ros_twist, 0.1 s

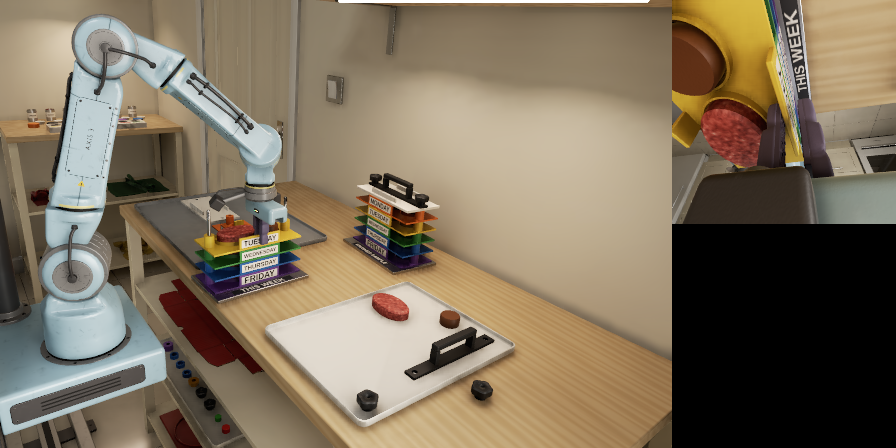R 406 -88 121, 0 0 -100, 3 -100 0, 12. Base. Camera -85 -985 546, 57 74 -36, 80 -60 6

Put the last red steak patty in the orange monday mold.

twist: {linear: {x: 0.000, y: 0.007, z: 0.019}, angular: {x: 0.00, y: 0.00, z: 0.00}}
gripper: {position: 0.012}
cmd_vel: {linear: {x: 0.000, y: 0.000}, angular: {z: 0.00}}
